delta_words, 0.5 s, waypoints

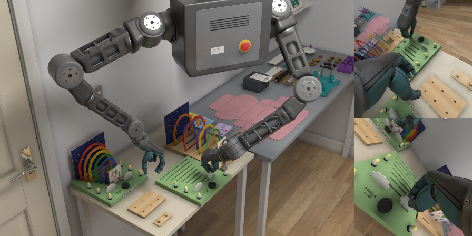R 114 1174 1581, 7 95 31, -83 -12 55, 0, tips 15 39 123, 24 53 125, 7 52 125, -10 42 56. L -131 1111 1499, -16 97 -20, -82 -24 -52, 40, tips 15 -19 124, 24 -74 125, 6 -74 125, -10 -40 66. Base. Camera 1244, -1 50 87, 100 3 0

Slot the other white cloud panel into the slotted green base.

R down 6 near 2 tipnear 3 tipleft 2t502518493i498492497m498490495r500499500 L right 0t500500500i500500500m500499500r500500500 B500500500
